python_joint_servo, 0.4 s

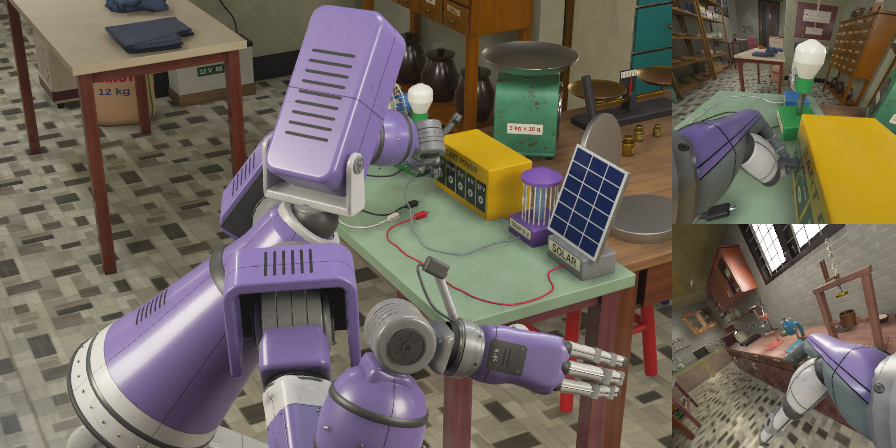R joints 40 58 62 133 79 -89 78, 423 -379 330, 64 60 -49, 73 -68 12, 96, tips 15 -12 123, 21 106 124, 4 106 125, -13 107 122. L joints 91 87 -67 63 -138 61 -44, 425 810 50, 48 38 -79, 61 -79 -1, 0, tips 10 -40 122, 16 -60 126, 6 -45 62, -10 -44 56. Torso joints 222. Base. Camera 118 -1437 1030, 3 90 -44, 100 -5 -3
right.servo_j([0.701, 1.007, 1.088, 2.326, 1.378, -1.552, 1.358])
right.gripper.move(0.096)
right.move_thumb(0.015, -0.012, 0.123)
right.move_index(0.021, 0.106, 0.124)
right.move_middle(0.004, 0.106, 0.125)
right.move_ring(-0.013, 0.107, 0.122)
left.servo_j([1.582, 1.521, -1.162, 1.103, -2.408, 1.071, -0.765])
left.gripper.move(0.000)
left.move_thumb(0.010, -0.040, 0.122)
left.move_index(0.016, -0.060, 0.126)
left.move_middle(0.006, -0.045, 0.062)
left.move_ring(-0.010, -0.044, 0.056)
torso.move(0.222)
base.move(0.000, 0.000, 0.000)

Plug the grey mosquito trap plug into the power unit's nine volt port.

right.servo_j([0.701, 1.008, 1.087, 2.326, 1.377, -1.551, 1.359])
left.servo_j([1.525, 1.612, -1.197, 1.162, -2.328, 0.879, -0.846])
left.move_thumb(0.027, -0.075, 0.101)
left.move_index(0.026, -0.017, 0.100)
